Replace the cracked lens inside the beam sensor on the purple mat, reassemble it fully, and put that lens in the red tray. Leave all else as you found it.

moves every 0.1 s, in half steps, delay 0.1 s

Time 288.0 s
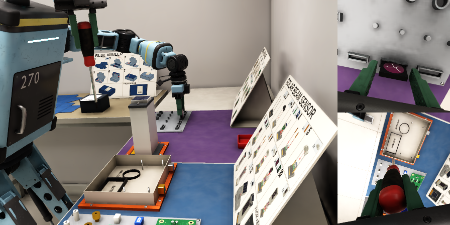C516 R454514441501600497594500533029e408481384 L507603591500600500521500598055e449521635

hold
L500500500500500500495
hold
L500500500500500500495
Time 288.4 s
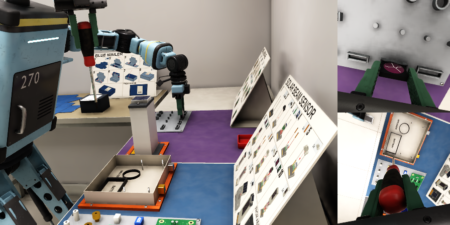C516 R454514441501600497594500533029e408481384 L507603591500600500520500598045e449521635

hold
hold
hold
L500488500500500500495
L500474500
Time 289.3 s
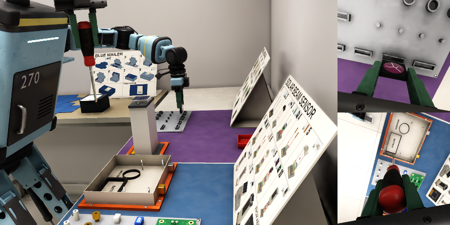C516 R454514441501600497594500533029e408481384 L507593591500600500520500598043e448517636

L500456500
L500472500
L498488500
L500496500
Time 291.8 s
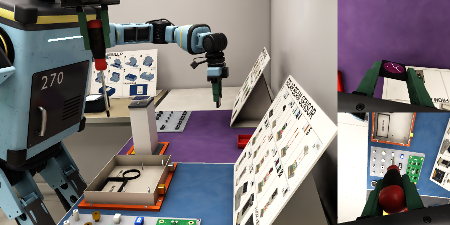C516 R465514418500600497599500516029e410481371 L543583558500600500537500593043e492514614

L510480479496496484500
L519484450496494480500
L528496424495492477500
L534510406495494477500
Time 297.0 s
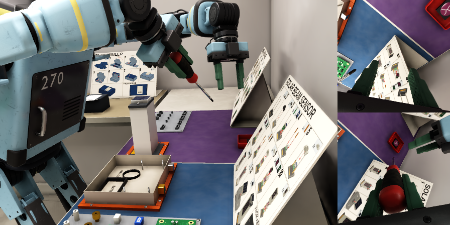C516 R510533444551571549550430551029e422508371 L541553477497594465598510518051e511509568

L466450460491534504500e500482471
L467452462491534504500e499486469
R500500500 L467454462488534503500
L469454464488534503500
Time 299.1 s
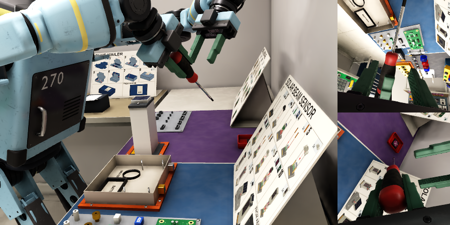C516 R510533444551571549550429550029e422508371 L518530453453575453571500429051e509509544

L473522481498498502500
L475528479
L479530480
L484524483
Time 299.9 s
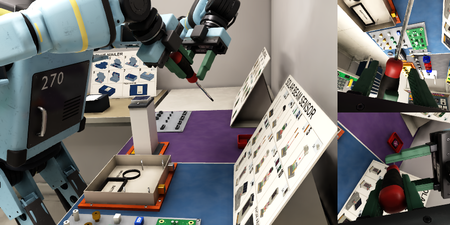C516 R510533444551571549550429550029e422508371 L510538447452573452571501430051e509515543

hold
L500500500500500500460
L500500500500500500460
L500500500500500500460
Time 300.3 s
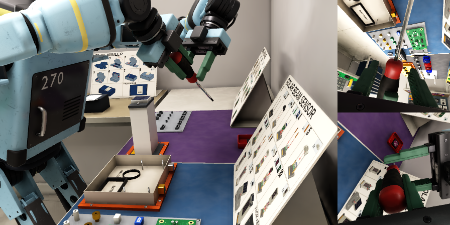C516 R510533444551571549550429550029e422508371 L510539446452573452571501430051e509515543

L500500500500500500463
hold
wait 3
R498500502500500500529
hold
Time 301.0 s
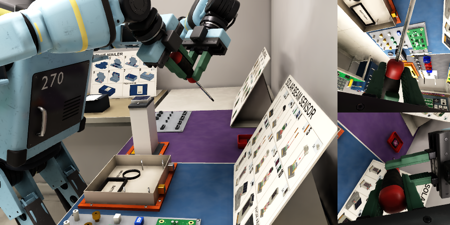C516 R510533443551571549550429550029e422508371 L510539446452573452571501430027e509515543

hold
hold
hold
hold
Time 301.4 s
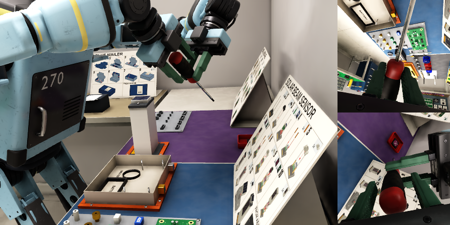C516 R510533444551571549550429550058e422508371 L510539446452573452571501430027e509515543

R495494495
R487482487
R476464475
R463448463
R445442457e444474478 L500498502505494503500
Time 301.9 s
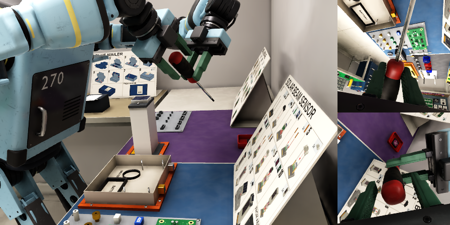C516 R508530442551571549550430550058e419506369 L510539446452573452571501430027e509515543

R428448455 L503500505515484505500
R416460456 L509498512522476505500
R408472457 L515500519524474507500
R407476460 L520496526524474507500
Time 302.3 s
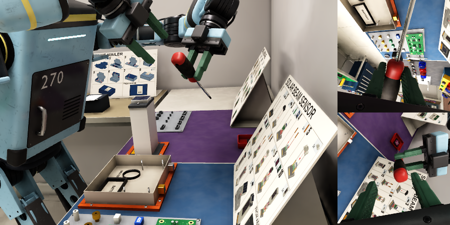C516 R492517431551571549550429550058e403503364 L511539448454576454578509438027e509513543

R407480462 L524496532524474507500e504474516
R419484469498498502500 L529494537522474505500
R439488477 L532494542522472505500
R464492486 L535492545521472503500
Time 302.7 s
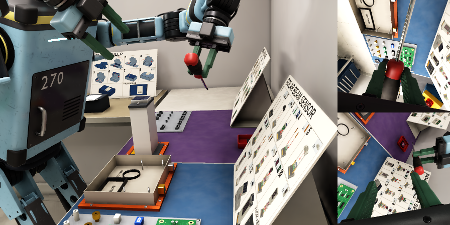C516 R472513423551571549550429550058e383504361 L516538454459582460588523458027e510508546

L540492550521472503500
R498502498 L543492554521472503500
R500502500 L544492558519472504500e501478531
L544490560519470504500e500476529
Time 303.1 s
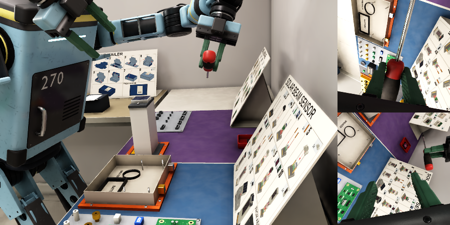C516 R468512421551571549550430550058e378504361 L525536465465587465593531482027e510504552

L547492563519470502500e500480529
L549492563519470502500e498482527
L550492565519470502500
L550488565518470500500
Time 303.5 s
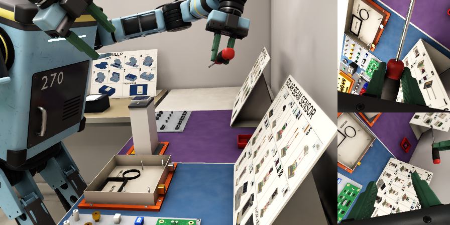C516 R468512421550571549550430550058e378504361 L535535479470591471594534509027e510500558

L550492567518468500500
L550492567516468500500
L550492565516468498500
L547494563516468498500e497482513
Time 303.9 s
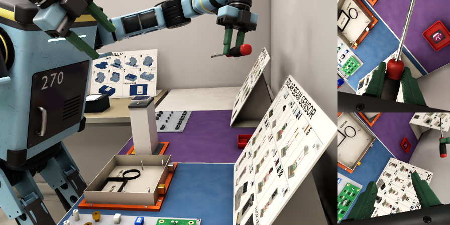C516 R468512421550571549550430550058e378504361 L546533492476594476589531532027e510497563

L547494563516468498500e494480512
R500500500 L546494559514468497500
L544496558514468497500
L541494554514468497500
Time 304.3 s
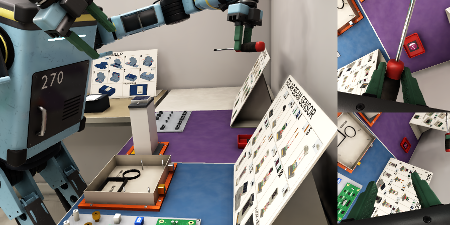C516 R468512421550571549550430550058e378504361 L556532506482597482578525557027e509494565

L538496551514468497500
L535500545513468495500
L532500542513466495500
L529500538511466495500
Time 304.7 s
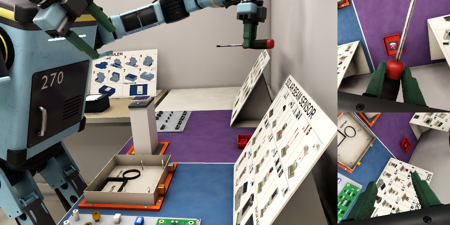C516 R468512421550571549550430550058e378504361 L566531519489599489560516579027e509492565

L526502533511468493500
L522506526510468491500
L517506519510466491500
L511508514509470494500
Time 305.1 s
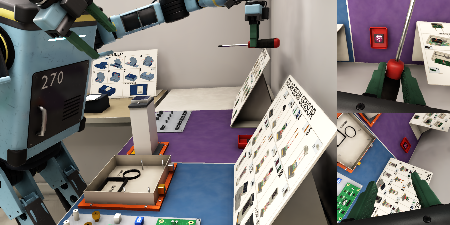C516 R468512421550571549550430550058e378504361 L572532526496600495538506592027e509492566

L506512509507478494500e500496508
L503512503503486497500
hold
hold
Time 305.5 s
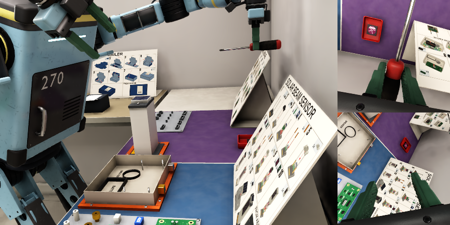C516 R468512421550571549550430550058e378504361 L574534528500600500521500598027e509492567

hold
hold
L500520500
L500544498
L502570498
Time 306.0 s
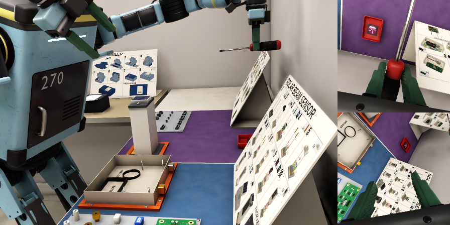C516 R468512421550571549550430550058e378504361 L574536528500600500521500598027e509492567

L503586497
L503598497e504542509
L502598498e504540507
L502598498e502544502
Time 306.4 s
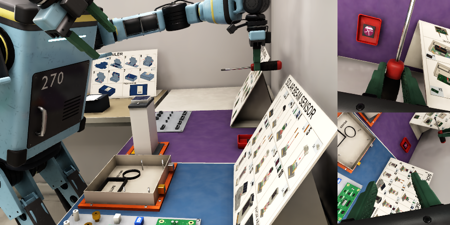C516 R468512421550571549550430550058e378504361 L574554528499600500521500598027e510501570

L502600498e503548495
L502600498e502548491
L502600498e501550485
L502598498e499550480
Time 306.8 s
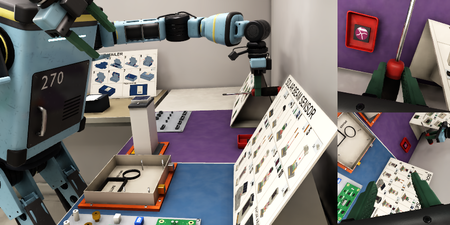C516 R468512421550571549550430550058e378504361 L574577527499600500521500598027e510511569

L502596498e497550476
L502592498
L502580500
L502560500
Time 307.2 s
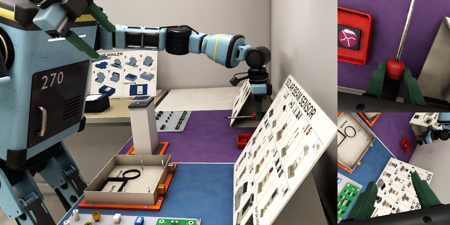C516 R468512421550571549550430550058e378504361 L575598527499600500521500598027e510523563

L500544500
L500528500
L500518500502502500523
L500508500
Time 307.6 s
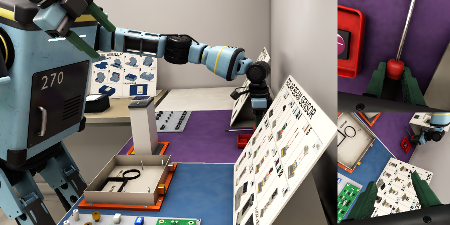C516 R468512421550571549550430550058e378504361 L575609527500600500521500598027e508530558

L500502498500500500500
hold
L500500500
hold
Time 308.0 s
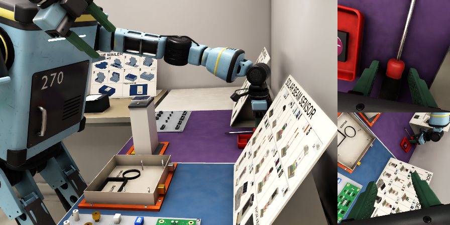C516 R468512421550571549550430550058e378504361 L575610527500600500522500598050e508530557

hold
L500488500
L500472500
L500450500
L500436500
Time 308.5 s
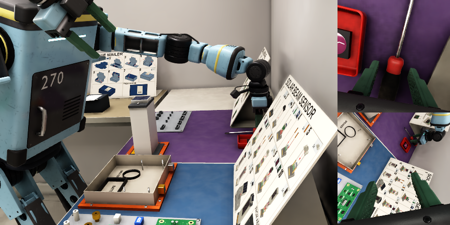C516 R468512421550571549550430550058e378504361 L575607527500600500522500598050e509528559

L500424500e507452531
L498422500e506450527
L498424502e502456520
L500434500
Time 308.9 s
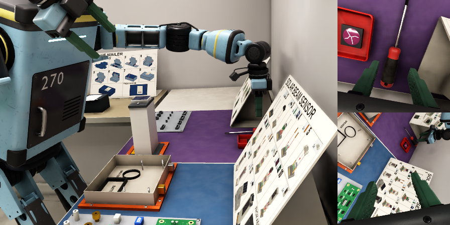C516 R468512421550571549550430550058e378504361 L575589527500600500522500598050e510519566

L500454500
L500474500
L502486500
L500496500
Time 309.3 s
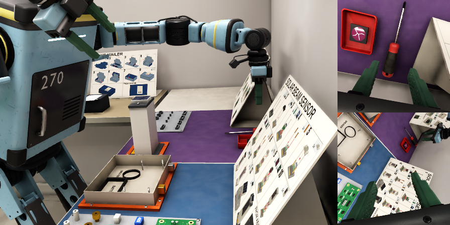C516 R468512421550571549550430550058e378504361 L575580527500600500522500598050e510513568

hold
hold
hold
hold
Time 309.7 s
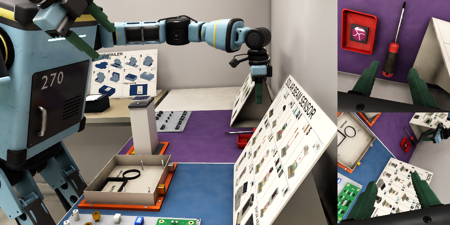C516 R468512421550571549550430550058e378504361 L575580527500600500522500598050e511513567

hold
hold
hold
hold
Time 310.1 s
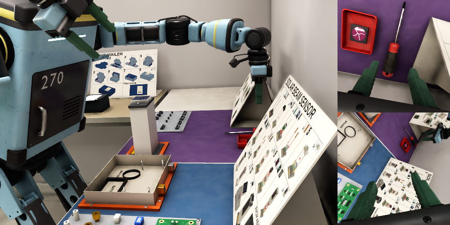C516 R468512421550571549550430550058e378504361 L575580527500600500522500598050e511513567

done
